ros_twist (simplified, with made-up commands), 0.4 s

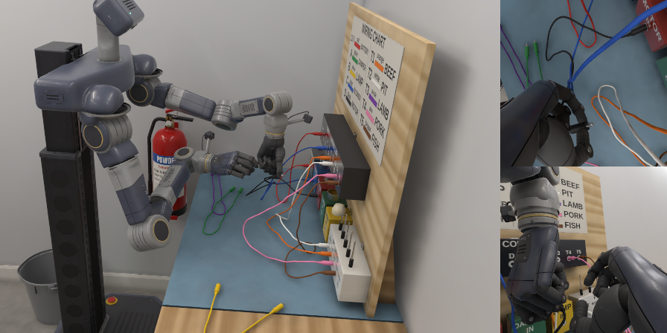R 492 -75 192, 94 1 -35, 27 -68 68, 11, tips 17 29 106, 17 66 108, 6 44 74, -10 40 66, -21 40 59. L 559 -71 162, 15 -60 -79, 21 -76 62, 0, tips 16 -37 105, 20 -56 108, 6 -45 62, -10 -43 56, -22 -42 51. Base. Camera 465 -1362 786, 0 91 -41, 100 3 7

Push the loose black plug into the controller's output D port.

right_twist: {linear: {x: 0.032, y: 0.013, z: -0.043}, angular: {x: -0.08, y: -0.46, z: -0.29}}
right_gripper: {position: 0.011}
right_thumb: {thumb_x: 0.000, thumb_y: 0.000, thumb_z: 0.000}
right_index: {index_x: 0.000, index_y: 0.000, index_z: 0.000}
right_middle: {middle_x: 0.000, middle_y: 0.000, middle_z: 0.000}
right_ring: {ring_x: 0.000, ring_y: 0.000, ring_z: 0.000}
right_little: {little_x: 0.000, little_y: 0.000, little_z: 0.000}
left_twist: {linear: {x: 0.000, y: 0.000, z: 0.000}, angular: {x: 0.00, y: 0.00, z: 0.00}}
left_gripper: {position: 0.000}
left_thumb: {thumb_x: 0.000, thumb_y: 0.000, thumb_z: 0.000}
left_index: {index_x: 0.000, index_y: 0.000, index_z: 0.000}
left_middle: {middle_x: 0.000, middle_y: 0.000, middle_z: 0.000}
left_ring: {ring_x: 0.000, ring_y: 0.000, ring_z: 0.000}
left_little: {little_x: 0.000, little_y: 0.000, little_z: 0.000}
cmd_vel: {linear: {x: 0.000, y: 0.000}, angular: {z: 0.000}}
